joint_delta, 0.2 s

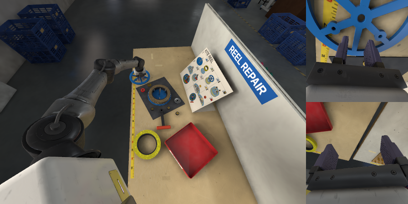R joints 104 72 -94 125 99 -95 53, 400 -340 361, 0 0 -100, 0 -100 0, 94. L joints 61 56 -90 41 99 -62 -127, 513 643 32, 0 0 -100, 94 -33 0, 36. Torso joints 410. Head 52 60. Camera 200 52 742, 30 39 -87, 79 -61 0

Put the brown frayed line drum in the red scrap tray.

R500501500500500499499500 L538563467671456501637500 E499500
